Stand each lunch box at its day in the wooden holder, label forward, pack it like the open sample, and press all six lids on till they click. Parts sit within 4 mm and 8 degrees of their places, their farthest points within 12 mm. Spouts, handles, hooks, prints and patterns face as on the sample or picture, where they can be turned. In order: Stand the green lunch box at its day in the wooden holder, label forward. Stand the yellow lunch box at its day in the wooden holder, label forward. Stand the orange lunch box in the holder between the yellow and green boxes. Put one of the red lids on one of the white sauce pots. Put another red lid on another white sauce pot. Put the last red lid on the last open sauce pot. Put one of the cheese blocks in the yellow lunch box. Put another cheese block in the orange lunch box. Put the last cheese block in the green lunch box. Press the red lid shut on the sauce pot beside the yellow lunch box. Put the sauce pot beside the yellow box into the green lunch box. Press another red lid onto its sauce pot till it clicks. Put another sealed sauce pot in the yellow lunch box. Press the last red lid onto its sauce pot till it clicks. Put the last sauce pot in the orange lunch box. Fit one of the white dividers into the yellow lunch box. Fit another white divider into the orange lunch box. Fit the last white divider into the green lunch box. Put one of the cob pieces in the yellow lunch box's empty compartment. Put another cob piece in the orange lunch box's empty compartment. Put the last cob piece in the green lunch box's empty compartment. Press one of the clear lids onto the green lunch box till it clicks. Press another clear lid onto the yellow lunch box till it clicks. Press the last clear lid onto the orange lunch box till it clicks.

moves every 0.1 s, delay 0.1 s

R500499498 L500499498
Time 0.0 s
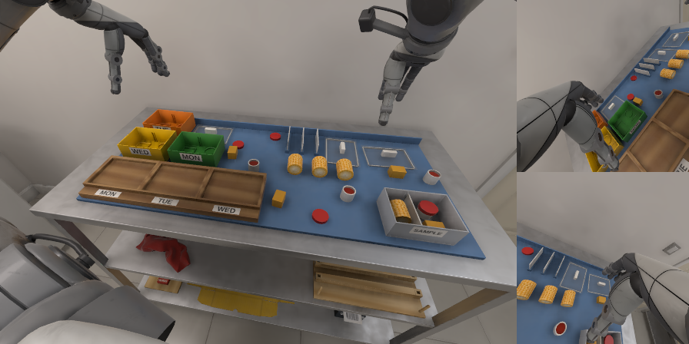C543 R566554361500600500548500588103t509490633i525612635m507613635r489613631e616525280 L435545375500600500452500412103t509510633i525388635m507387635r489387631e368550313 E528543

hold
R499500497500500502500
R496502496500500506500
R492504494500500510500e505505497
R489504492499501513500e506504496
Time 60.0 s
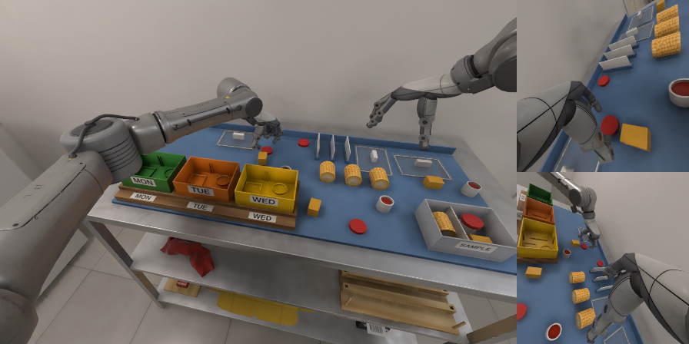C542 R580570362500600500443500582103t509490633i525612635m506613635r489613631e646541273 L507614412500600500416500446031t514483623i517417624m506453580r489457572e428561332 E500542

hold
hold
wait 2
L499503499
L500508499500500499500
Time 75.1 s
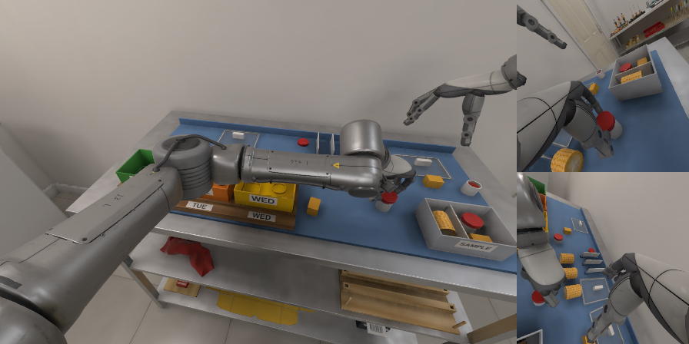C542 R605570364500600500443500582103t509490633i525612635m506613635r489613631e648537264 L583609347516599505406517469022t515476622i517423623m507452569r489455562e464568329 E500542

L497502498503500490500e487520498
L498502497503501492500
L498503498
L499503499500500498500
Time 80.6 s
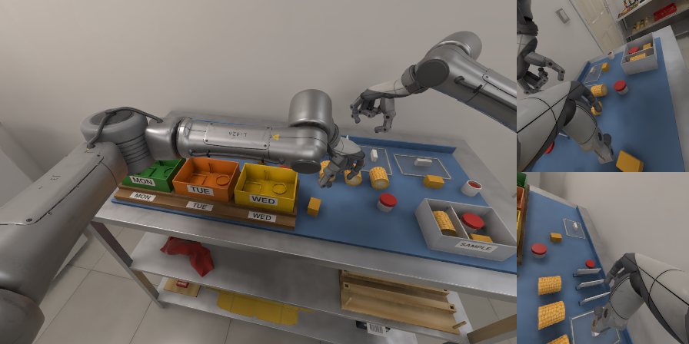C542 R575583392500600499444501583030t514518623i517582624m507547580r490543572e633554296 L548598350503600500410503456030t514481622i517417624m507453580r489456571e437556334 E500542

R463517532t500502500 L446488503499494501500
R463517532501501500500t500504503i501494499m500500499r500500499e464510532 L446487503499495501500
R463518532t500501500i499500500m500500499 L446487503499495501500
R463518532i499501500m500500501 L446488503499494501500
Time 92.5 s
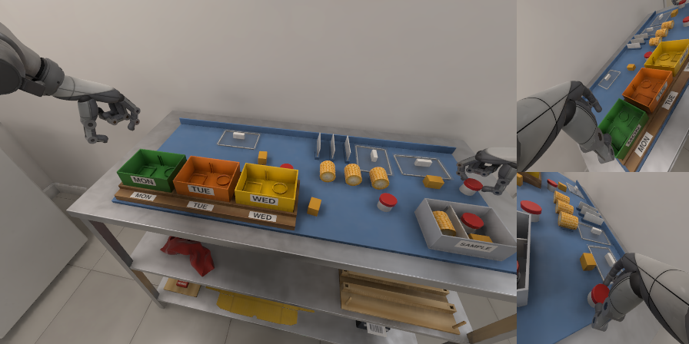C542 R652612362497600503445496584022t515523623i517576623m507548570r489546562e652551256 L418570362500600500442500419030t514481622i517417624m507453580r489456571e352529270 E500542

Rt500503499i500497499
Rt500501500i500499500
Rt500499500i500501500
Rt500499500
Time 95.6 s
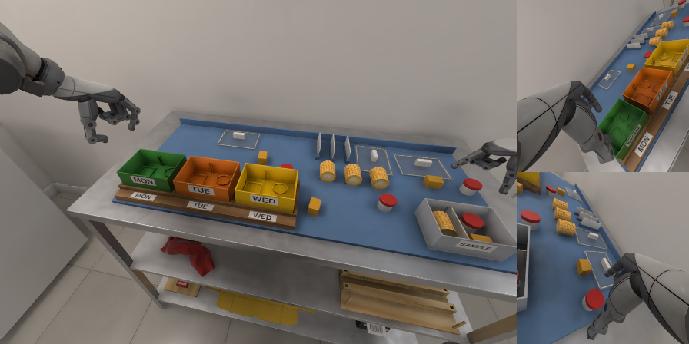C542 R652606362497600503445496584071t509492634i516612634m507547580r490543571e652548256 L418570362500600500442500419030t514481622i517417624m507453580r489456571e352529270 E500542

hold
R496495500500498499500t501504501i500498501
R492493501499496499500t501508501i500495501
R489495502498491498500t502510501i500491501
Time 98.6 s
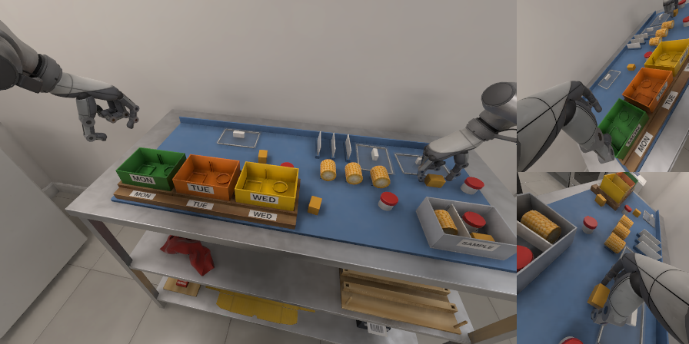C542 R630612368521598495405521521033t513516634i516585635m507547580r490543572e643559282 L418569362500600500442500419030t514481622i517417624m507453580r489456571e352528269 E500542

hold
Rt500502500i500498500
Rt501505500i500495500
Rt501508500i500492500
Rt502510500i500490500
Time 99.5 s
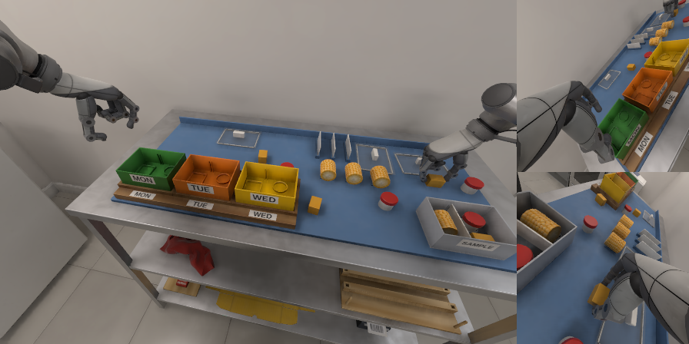C542 R630612368521598496405521521023t514523634i517578636m507547579r490543570e643559282 L418569362500600500442500419030t514481622i517417624m507453580r489456571e352528269 E500542

Rt500509499m500500497r500500497
Rt500508499m500500497r500500497
Rt500508499m500500497r500500497
R499498499t500507499m500500497r500500497
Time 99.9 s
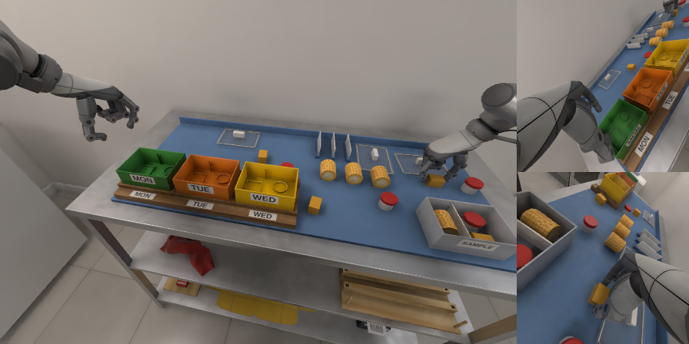C542 R630612368521598496405521521021t514525634i517577635m507547574r490543566e643559282 L418569362500600500442500419030t514481622i517417624m507453580r489456571e352528269 E500542

R499491499
R497482498t500508499m500500497r500501497
R487474496
R475472494t500508499m500501497
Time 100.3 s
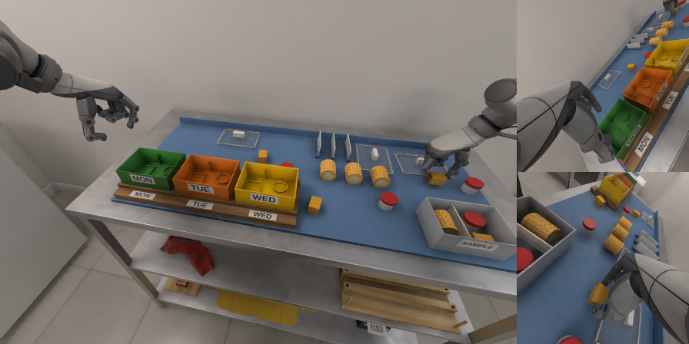C542 R629609368521598496405521521021t514525634i517577635m507547571r490544563e643558281 L418569362500600500442500419030t514481622i517417624m507453580r489456571e352528269 E500542

R462478492t500507499r499501499
R452485490t500507499m500501498r499502499
R447490489t500508499e499497502
R445492489t500508498
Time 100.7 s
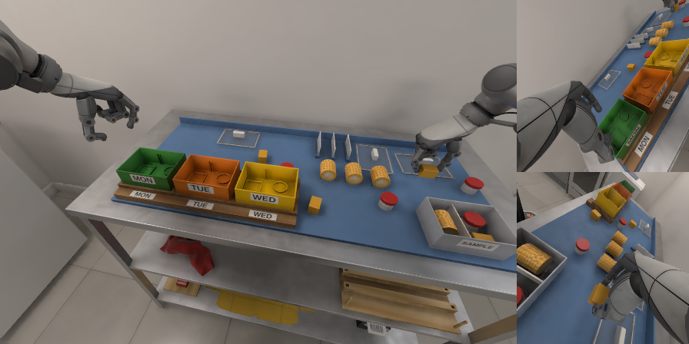C542 R614600365521598496405522521021t514525634i517577635m507548568r489546561e644555280 L418569362500600500442500419030t514481622i517417624m507453580r489456571e352528270 E500542

R445493489
R445493489
R446492489
R446492489
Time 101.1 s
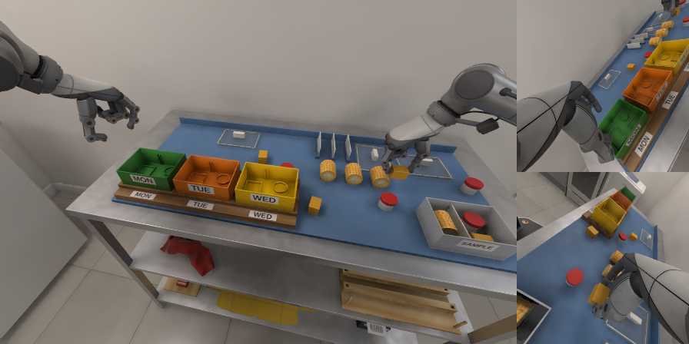C542 R591597361522598496405522521021t514525634i517577635m507548567r489546560e642555283 L418569362500600500442500419030t514481622i517417624m507453580r489456571e352528270 E500542

R446492489
R446492489
R446492489e482503525
R446492488499499501500e480501527
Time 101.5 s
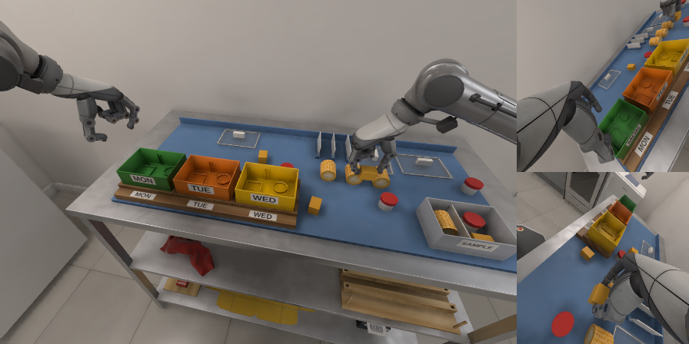C542 R567594357521598496405522521021t514525634i517577635m507548567r489546560e637557292 L418569362500600500442500419030t514481622i517417624m507453580r489456571e352528270 E500542

R447492488
R447492489
R446491490
R447493489
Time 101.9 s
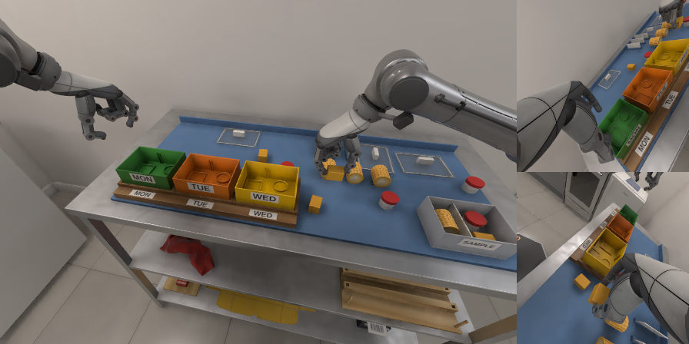C542 R544590352521598495405522520021t514525634i517577635m507548567r489546560e627556304 L418568362500600500442500419030t514481622i517417624m507453580r489456571e352528269 E500542

R449493489
R452494489
R458497491
R468501493
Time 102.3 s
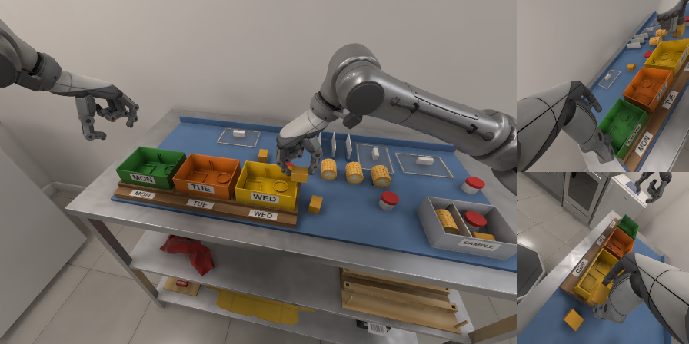C542 R521587348521598495405522520021t514525634i517577635m507548567r489546560e613556316 L418568362500600500442500419030t514481622i517417624m507453580r489456571e352528269 E500542

R481507495
R493511497t500507499
R500508498
hold
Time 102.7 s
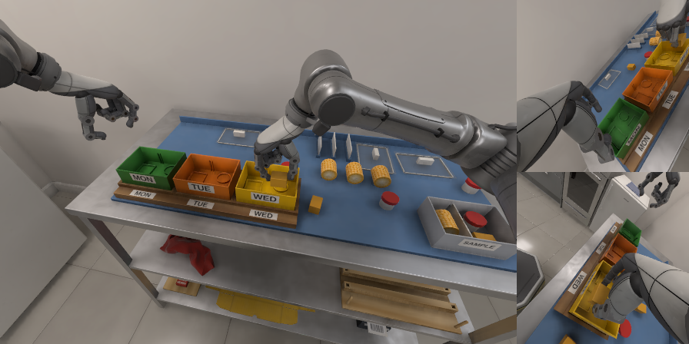C542 R511590346521598495404522520021t514525634i517577635m507548567r489546560e606559321 L418569362501600500442500419030t514481622i517417624m507453580r489456571e353528269 E500542

hold
hold
hold
R501499499
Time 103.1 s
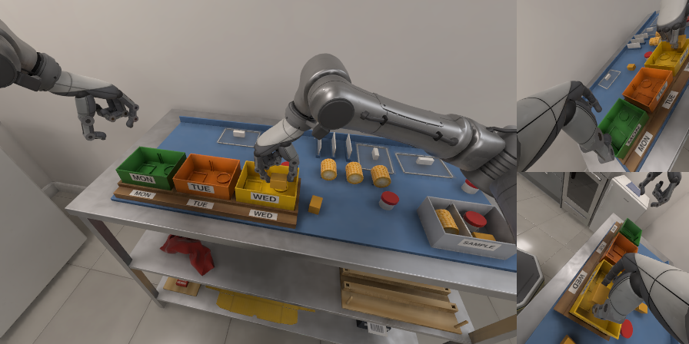C542 R511591346521598495404521520021t514525634i517577635m507548567r489546560e606559320 L418568362501600500442500419030t514481622i517417624m507453580r489456571e352528269 E500542

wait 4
R502499499
hold
R502500499
hold
hold
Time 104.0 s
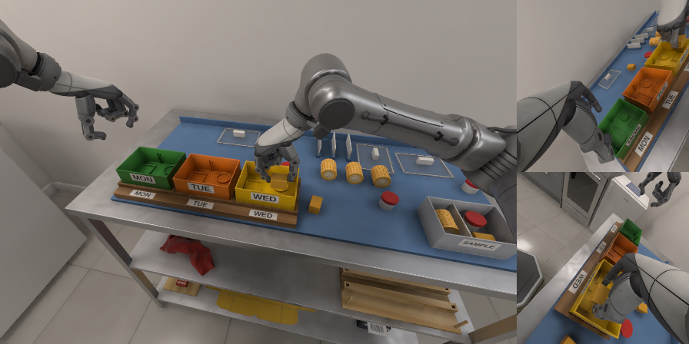C542 R512591346521598495404521520021t514525634i517577635m507548567r489546560e606559320 L418568362501600500442500419030t514481622i517417624m507453580r489456571e352528269 E500542

R502506499
R503514499501500500500
R503519499
R502520500
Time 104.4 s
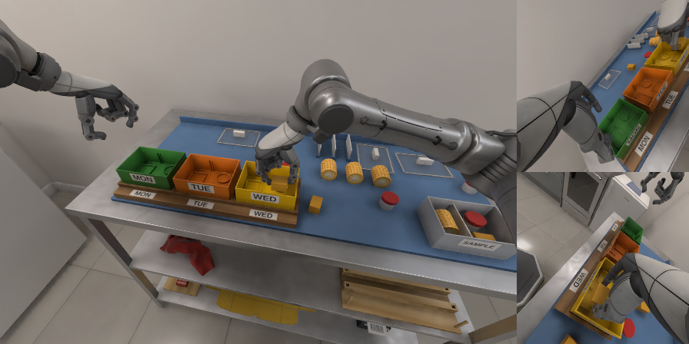C542 R512594346521598496404521520021t514525634i517577635m507548567r489546560e607561320 L418569362501600500442500419030t514481622i517417624m507453580r489456571e352528269 E500542

R501518500
R501516499
R501513498
R501510498
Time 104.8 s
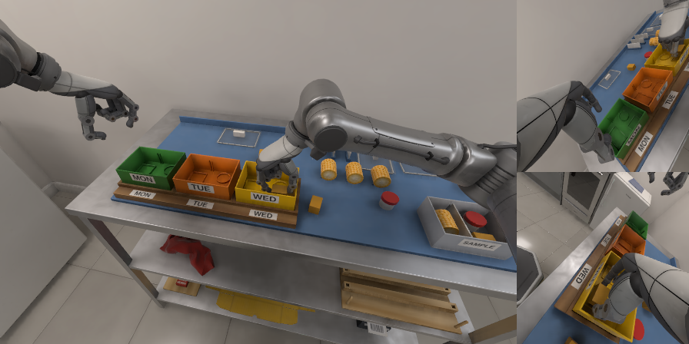C542 R513602347521598496404521520021t514525634i517577635m507548567r489546560e608566318 L418568362501600500442500419030t514481622i517417624m507453580r489456571e352528269 E500542

R500507499
R501505499
R501503499t500508499
Rt500508498
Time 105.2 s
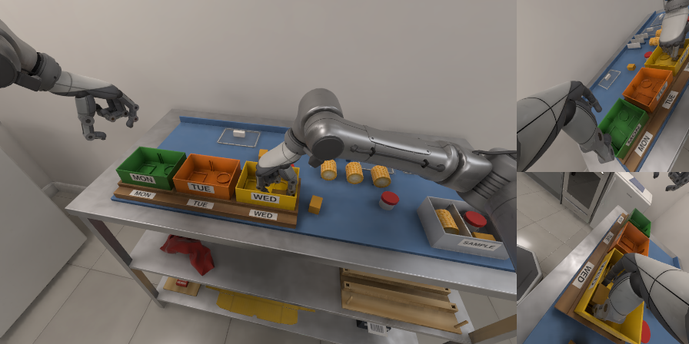C542 R512605346521598496404521520021t514524634i517576635m507548567r489546560e608569318 L418568362501600500442500419030t514481622i517417624m507453580r489456571e352528269 E500542

Rt500509498
R502502499
hold
hold
R502492499
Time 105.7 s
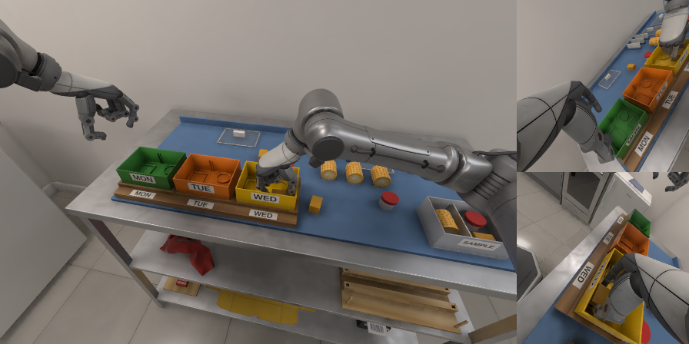C542 R512605347520598496404520520021t514524634i517575635m507548567r489546560e608569318 L418569362501600500442500419030t514481622i517417624m507453580r489456571e352528270 E500542

R502482499
R501472499500500500500
R501468499
R501473498500499500500
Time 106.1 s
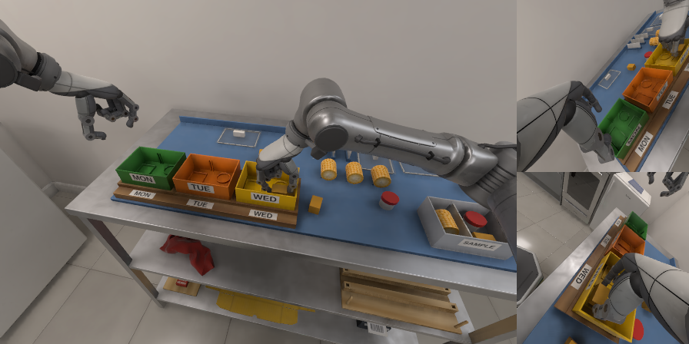C542 R512599346520598496404521520021t514525634i517576635m507548567r489546560e608565319 L418569362501600500442500419030t514481622i517417624m507453580r489456571e352528269 E500542

R501481498
R501490499500499500500
hold
hold
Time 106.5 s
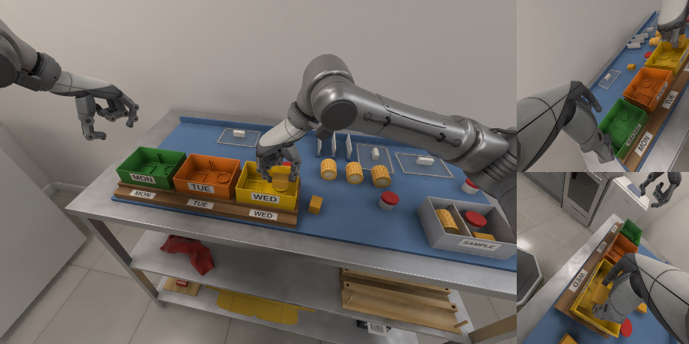C542 R512591346520598497404521519021t514525634i517576635m507548567r489546560e607559320 L418568362501600500442500419030t514481622i517417624m507453580r489456571e352528269 E500542

hold
hold
R500507499499500500500
R500515500499499500500
R500520500
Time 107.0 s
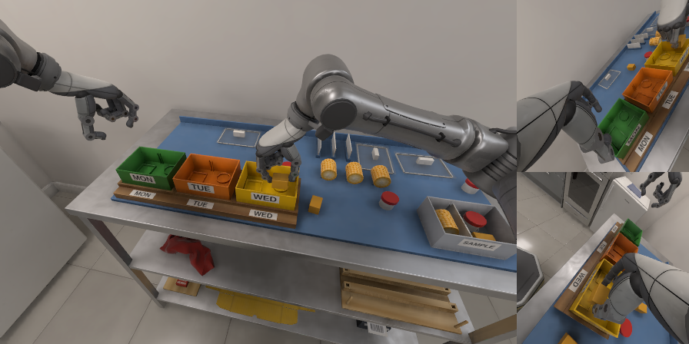C542 R512592346521598496404521519021t514525634i517576635m507548567r489546560e607560320 L418568362501600500442500419030t514481622i517417624m507453580r489456571e352528269 E500542

R501520500
R501519499
R501516499
R501513498
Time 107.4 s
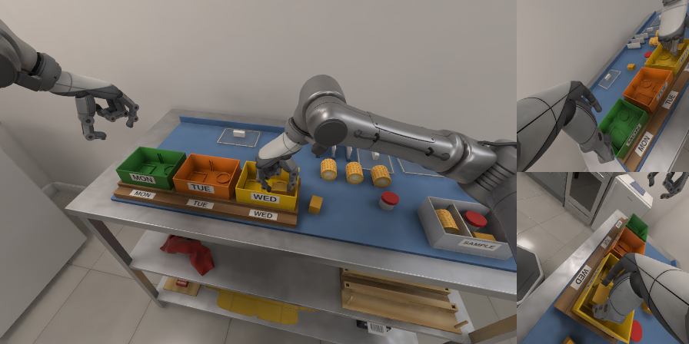C542 R512601347521598496404521518021t514525634i517576635m507548567r489546560e607566319 L418568362501600500442500419030t514481622i517417624m507453580r489456571e352528269 E500542

R501511499
R501508499
R501505499
hold
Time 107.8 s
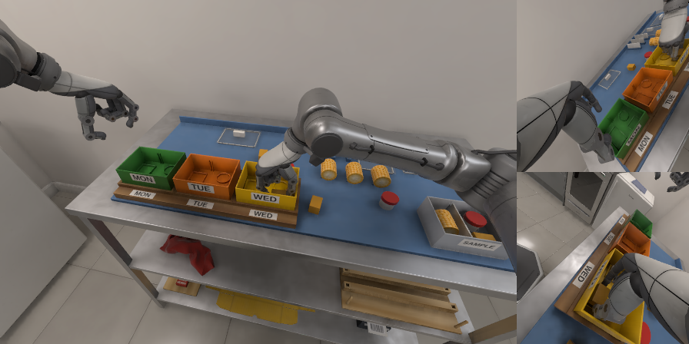C542 R512606347521598496404521518021t514525634i517576635m507548567r489546560e607569318 L418568362501600500442500419030t514481622i517417624m507453580r489456571e352528269 E500542

hold
hold
hold
Rt500508499
hold
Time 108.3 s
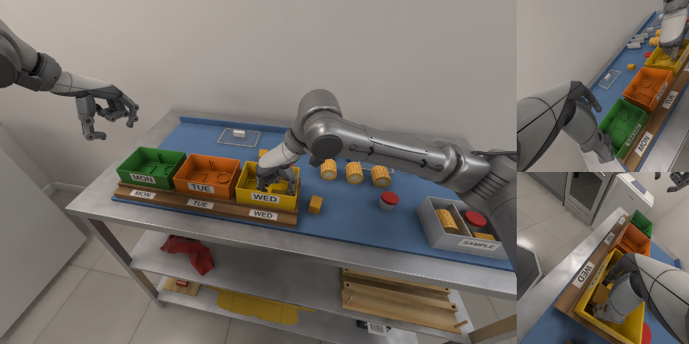C542 R512606347520598496404521518021t514525634i517576635m507548567r489546560e607569318 L418569362501600500442500419030t514481622i517417624m507453580r489456571e352528270 E500542

hold
R501499499500500500500t500509498
hold
hold
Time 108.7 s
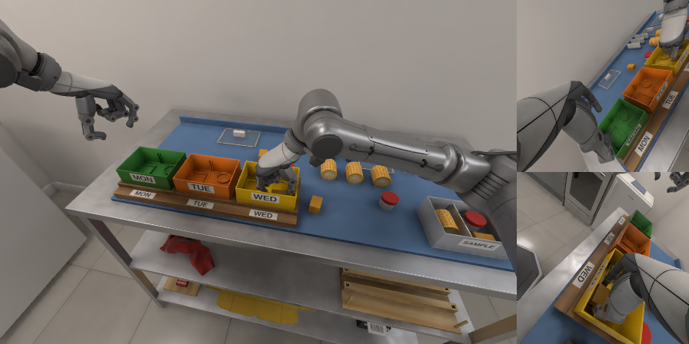C542 R512606347520598496404520518021t514525634i517576635m507548567r489546560e607569318 L418569362501600500442500419030t514481622i517417624m507453580r489456571e352528270 E500542

Rt500508499
Rt500505499i500496499
Rt500501500i500499500
Rt500499500i500501500
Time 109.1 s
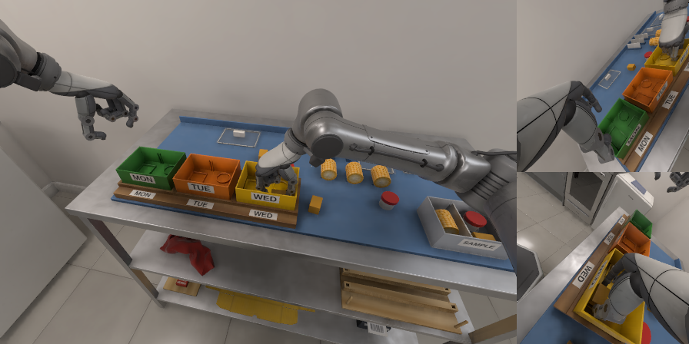C542 R512606347520598496404521518022t514524634i517577635m507548567r489546560e607569318 L418568362501600500442500419030t514481622i517417624m507453580r489456571e352528269 E500542

hold
Ri500501500
Rt500499500i500501500
hold
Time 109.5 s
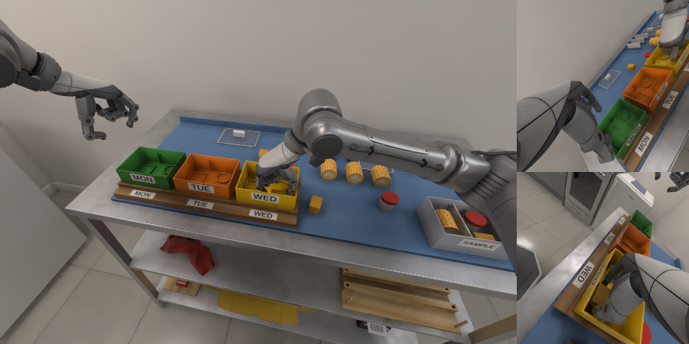C542 R512606347520598496404521518025t514522634i516579635m507548567r489546560e607569318 L418568362501600500442500419030t514481622i517417624m507453580r489456571e352528269 E500542

Rt500499500
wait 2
R501493499
R501484499
R501471499
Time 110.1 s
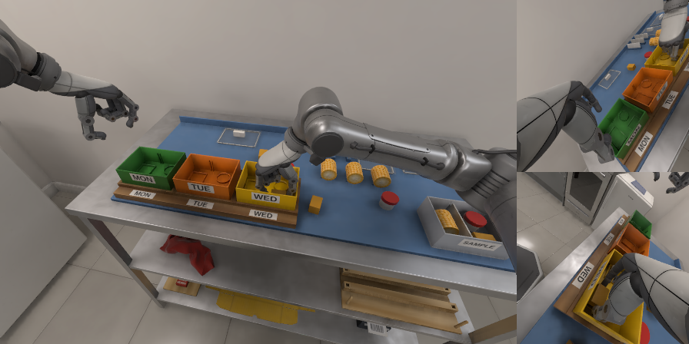C542 R512604347520598496404521518025t514522634i516579635m507548567r489546560e607568318 L418568362501600500442500419030t514481622i517417624m507453580r489456571e352528269 E500542

R500462500500501500500t500498500i500501500m500499504r500499503
R499463506500504500500t499495500i500505500m500499506r500499505
R499469513500508500500t499495500i500506500m500500506r501497507
R499482516500512500500m500500507r501498507
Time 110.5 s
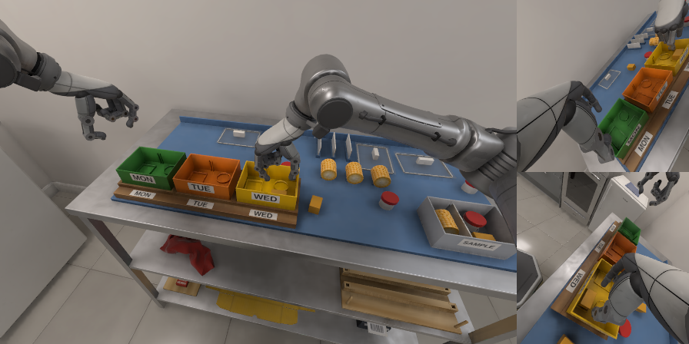C542 R512590349520598495405521522029t513519634i516582635m507547572r489545564e606560320 L418568362501600500442500419030t514481622i517417624m507453580r489456571e352528270 E500542

R499494516500516500500m500500506
R498501518500518500500m500500505r500500503
R497503520500519500500
R497505520500519500500
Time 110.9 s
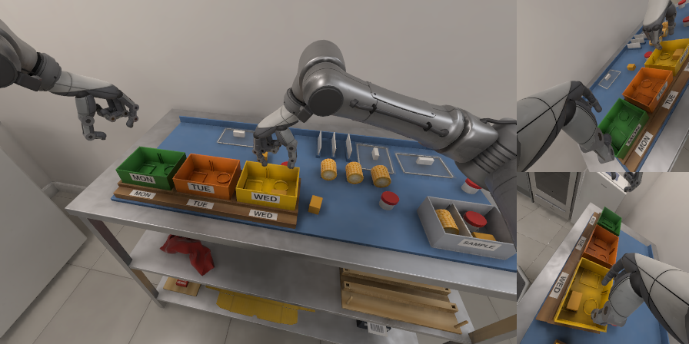C542 R510587357519598490413521544033t513517634i516585635m507547579r490543571e603557322 L418568362501600500442500419030t514481622i517417624m507453580r489456571e352528269 E500542

R498506521501519500500
R498506521501518500500
R497506521501518500500
R498506521501519500500
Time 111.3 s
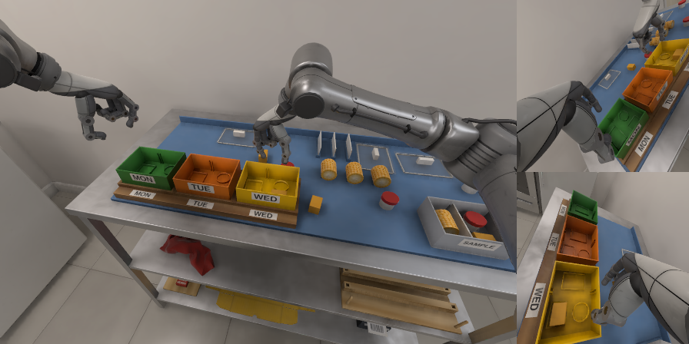C542 R509590366515598485428521567033t513516634i516585635m507547580r489543571e600558324 L418568361501600500442500419030t514481622i517417624m507453580r489456571e352528269 E500542

R498506521501519500500
R498505521501518500500
R497506521501518500500
R497506521501518500500
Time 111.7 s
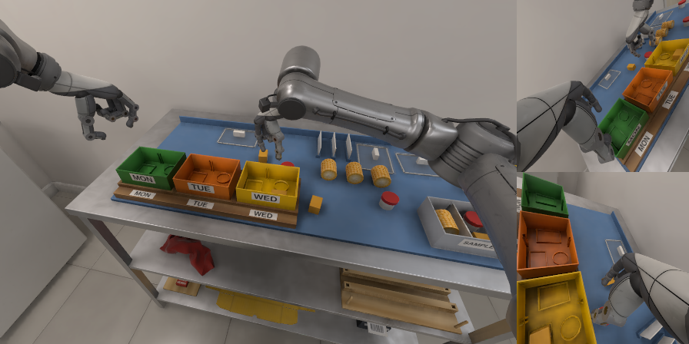C542 R507593376510598481450522584033t513516634i516585635m507547580r489543571e594559326 L418568361501600500442500419030t514481622i517417624m507453580r489456571e352528269 E500542

R498505521501519500500
R498505521501519500500
R498506521501518499500
R498506521501518499500
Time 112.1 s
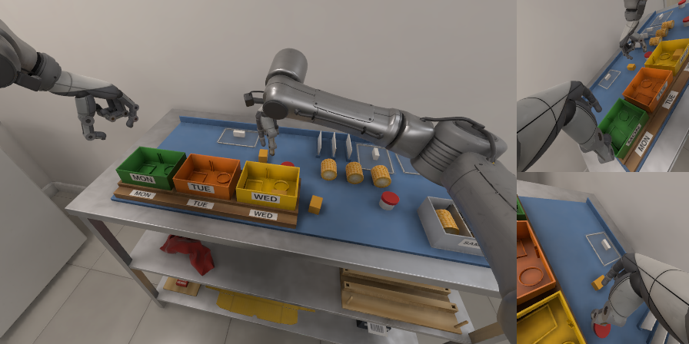C542 R506595385505598479475522594033t513516634i516585635m507547580r489543571e588560329 L418568361501600500442500419030t514481622i517417624m507453580r489456571e352528269 E500542

R497506520501518500500
R498505516501518500500
R499505513501517500500
R500507511501512500500
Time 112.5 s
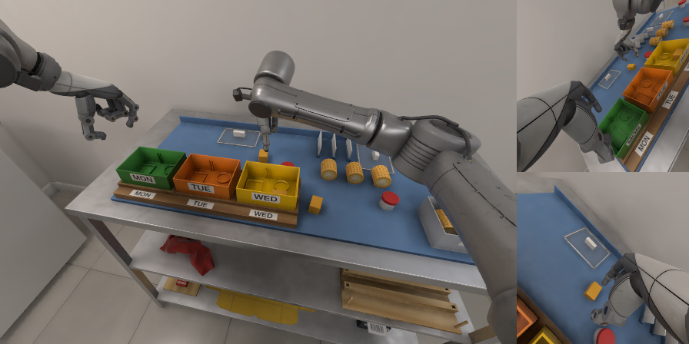C542 R504598393500598478502522598033t513516634i516585635m507547580r489543571e579560331 L418569361501600500442500419030t514481622i517417624m507453580r489456571e353528269 E500542

R499511510501507500500
R500513507500504500500e492503501
R500513503
R501507500
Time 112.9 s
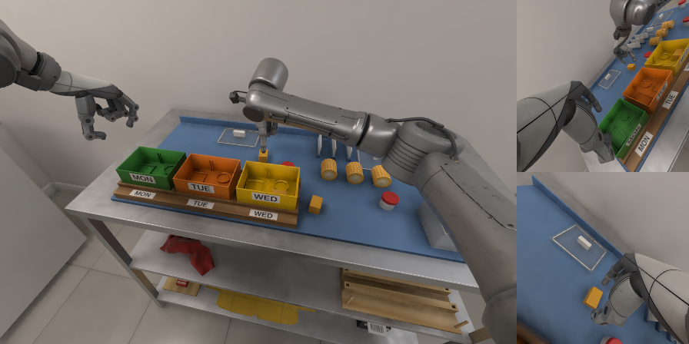C542 R504603398498598479512522597033t513516634i516585635m507547580r489543571e575562332 L418568361501600500442500419030t514481622i517417624m507453580r489456571e353528269 E500542

hold
hold
hold
hold
R501506499501500500500
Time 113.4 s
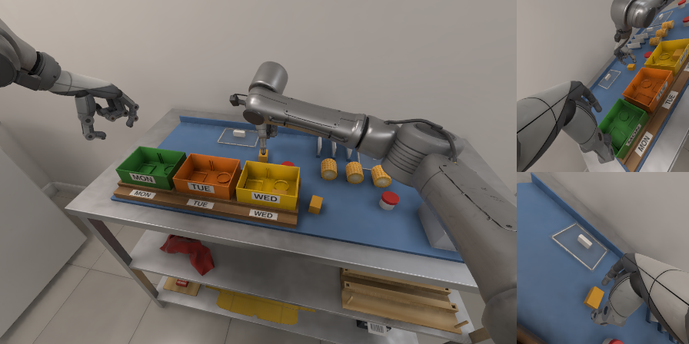C542 R504604398498598479512521597033t513516634i516585635m507547580r489543571e575562331 L418568361501600500442500419030t514481622i517417624m507453580r489456571e353528269 E500542

R502512498
R502513498
R502511499
R501509499
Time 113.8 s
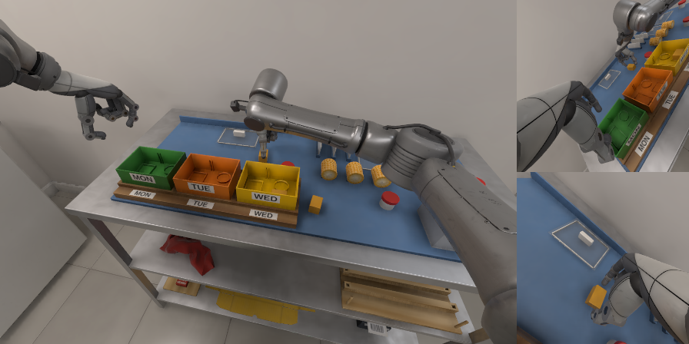C542 R504608398498598480512521597033t513516634i516585635m507547580r489543571e575565331 L418568361501600500442500419030t514481622i517417624m507453580r489456571e353528269 E500542

R501506499
hold
R501500499
Rt500501500i500499500
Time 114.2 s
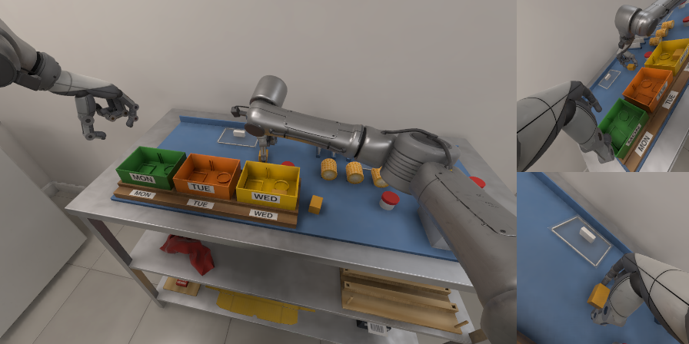C542 R504612398498598479512521597033t513516634i516585635m507547580r489543571e575567331 L418568361501600500442500419030t514481622i517417624m507453580r489456571e353528269 E500542

Rt501505500i500495500
Rt501508500i500492500
Rt502510500i500490500
Rt500501500i500498500
Rt500504499i501495499m500500498r500500498
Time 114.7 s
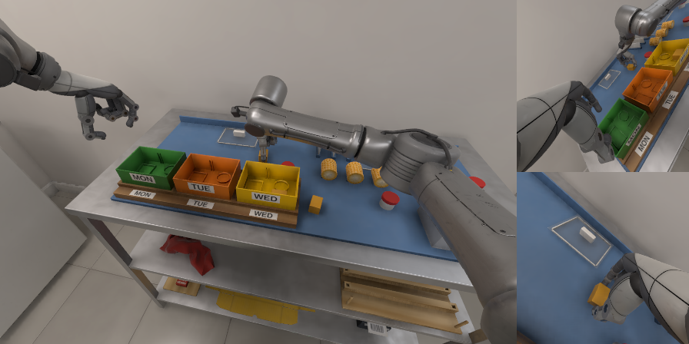C542 R504612398498598480512521597023t514523634i516578635m507547580r489543571e575567331 L418568361501600500442500419030t514481622i517417624m507453580r489456571e353528269 E500542

Rt500506499i501493499m500500496r500500497
Rt500508499i500492499r500500497
Rt500508499m500500497r500500497
Rt500509499i500492499m500500497r500500497
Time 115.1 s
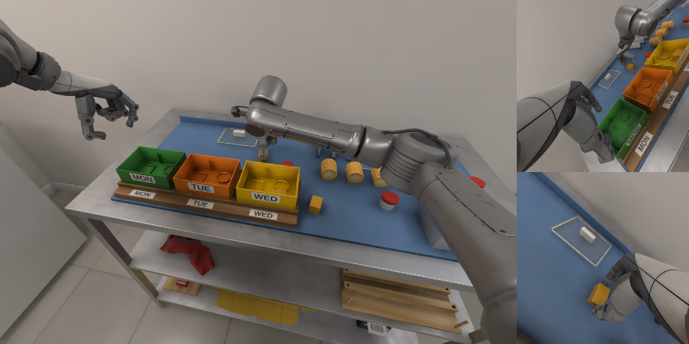C542 R504612398498598480512521597022t514524634i517576635m507548576r489543568e575567331 L418568361501600500442500419030t514481622i517417624m507453580r489456571e353528269 E500542

Rt500509498i501491498m500500497r500500497
R501498499t500509498m500500497r500501497
R501491498t500508498m500500497r500501497
R500481498t500508499m500500497r500501497
